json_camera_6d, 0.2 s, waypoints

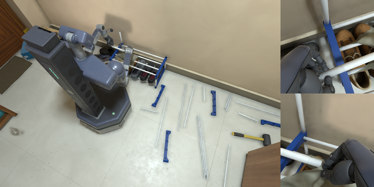R -151 -443 1750, -40 22 89, 44 -80 40, 0, tips 13 39 125, 21 50 126, 4 51 125, -12 47 122, -27 49 109. L -310 -503 1775, 16 92 37, -30 40 -86, 2, tips 18 -35 106, 19 -59 107, 6 -45 63, -10 -43 55, -22 -42 51. Base. Camera 1586, -5 -48 -88
{"right": {"position": [-0.151, -0.443, 1.750], "rotation": [-0.804, -0.552, -0.220, 0.442, -0.803, 0.400], "gripper": 0.000, "thumb": [0.013, 0.039, 0.125], "index": [0.021, 0.050, 0.126], "middle": [0.004, 0.051, 0.125], "ring": [-0.012, 0.047, 0.122], "little": [-0.027, 0.049, 0.109]}, "left": {"position": [-0.310, -0.503, 1.775], "rotation": [0.940, -0.021, -0.341, -0.304, 0.402, -0.864], "gripper": 0.002, "thumb": [0.018, -0.035, 0.106], "index": [0.019, -0.059, 0.107], "middle": [0.006, -0.045, 0.063], "ring": [-0.010, -0.043, 0.055], "little": [-0.022, -0.042, 0.051]}, "base": [0.000, 0.000, 0.000]}

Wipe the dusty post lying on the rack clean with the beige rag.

{"right": {"position": [-0.151, -0.443, 1.750], "rotation": [-0.804, -0.552, -0.220, 0.442, -0.803, 0.400], "gripper": 0.000, "thumb": [0.017, 0.056, 0.119], "index": [0.020, 0.040, 0.122], "middle": [0.005, 0.048, 0.124], "ring": [-0.012, 0.047, 0.122], "little": [-0.027, 0.049, 0.109]}, "left": {"position": [-0.311, -0.503, 1.775], "rotation": [0.942, -0.019, -0.335, -0.301, 0.400, -0.866], "gripper": 0.000, "thumb": [0.020, -0.052, 0.096], "index": [0.022, -0.041, 0.094], "middle": [0.006, -0.045, 0.063], "ring": [-0.011, -0.044, 0.055], "little": [-0.022, -0.042, 0.051]}, "base": [0.000, 0.000, 0.000]}
